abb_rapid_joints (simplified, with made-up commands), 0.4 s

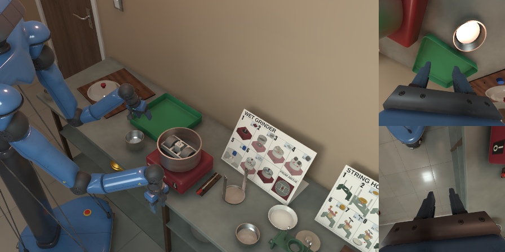R joints 6 24 88 0 -111 41, 568 -268 918, 0 0 -100, 73 68 0, 36. L joints -4 7 122 -15 -111 61, 495 244 982, 29 23 -93, -88 45 -17, 54. Torso joints 712. Base. Camera 656 -1190 2278, 4 72 -69, 100 -5 0
T_ROB_R: MoveAbsJ [6.1,23.9,87.5,-0.1,-111.3,41.1], v10, fine, tool0;
T_ROB_R: g_MoveTo 36.3;
T_ROB_L: MoveAbsJ [-3.7,6.7,121.8,-15.5,-111.3,60.6], v10, fine, tool0;
T_ROB_L: g_MoveTo 53.7;
Set_torso [712.4];
Set_base [0.0,0.0,0.0];

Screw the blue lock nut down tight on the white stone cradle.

T_ROB_L: MoveAbsJ [10.3,-0.3,126.9,-11.3,-111.6,58.4], v300, fine, tool0;
